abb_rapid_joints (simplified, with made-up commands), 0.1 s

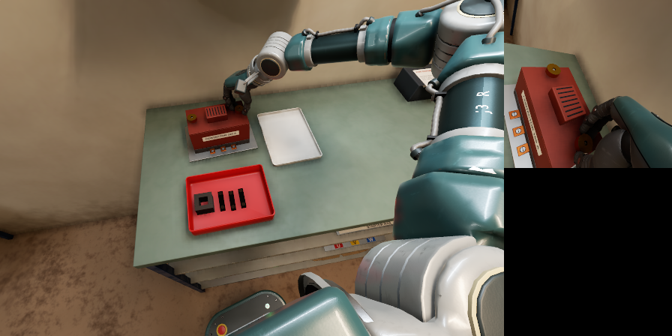R joints 104 53 -125 94 87 -30 16, 608 -210 117, 0 0 -100, 88 47 0, 24, tips 15 27 125, 24 67 125, 7 66 126, -10 40 66, -22 39 59. Torso joints 777. Base. Head -24 57. Camera 117 -33 605, 49 -22 -84, -41 -91 0
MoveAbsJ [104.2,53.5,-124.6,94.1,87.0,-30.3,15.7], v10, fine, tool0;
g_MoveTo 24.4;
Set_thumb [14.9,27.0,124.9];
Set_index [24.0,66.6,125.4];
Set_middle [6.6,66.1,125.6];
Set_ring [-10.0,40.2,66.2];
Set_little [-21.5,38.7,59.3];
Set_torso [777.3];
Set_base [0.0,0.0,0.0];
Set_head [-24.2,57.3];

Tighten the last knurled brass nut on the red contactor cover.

MoveAbsJ [103.7,53.6,-123.9,94.1,86.8,-30.7,15.6], v30, fine, tool0;
g_MoveTo 6.8;
Set_thumb [15.4,31.9,122.9];
Set_index [23.5,65.3,124.9];
Set_middle [6.6,64.9,124.1];
Set_ring [-10.0,40.3,65.6];
Set_little [-21.4,39.1,58.3];
Set_base [-0.1,-0.1,0.0];
